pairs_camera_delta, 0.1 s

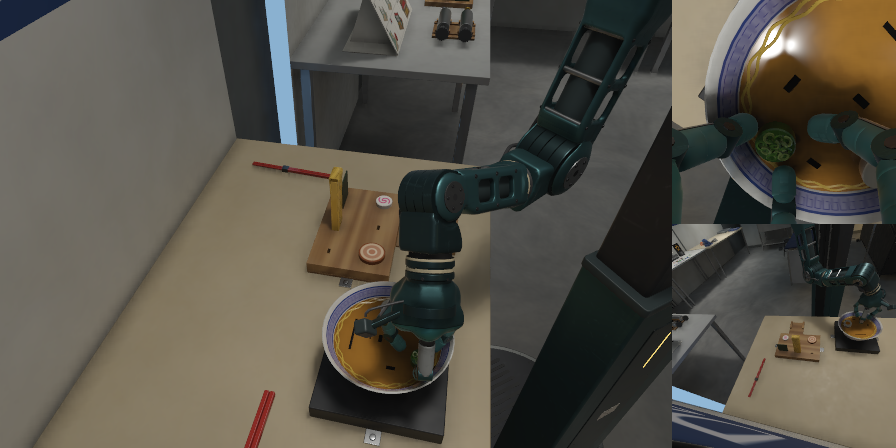R 118 184 703, 2 73 68, 5 -68 73, 41, tips 0 -30 152, 24 14 152, -25 14 152. Base. Camera 729, -2 -73 -69

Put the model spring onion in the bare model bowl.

position x=+0 y=-14 z=-9 rotation rx=+0.0 ry=+0.4 rz=+0.7 grip=+5 thumb thumb_x=+0 thumb_y=-4 thumb_z=+1 index index_x=+2 index_y=+1 index_z=+0 middle middle_x=-1 middle_y=+0 middle_z=+0 | base forward=+0 left=+0 turn_left=+0.0
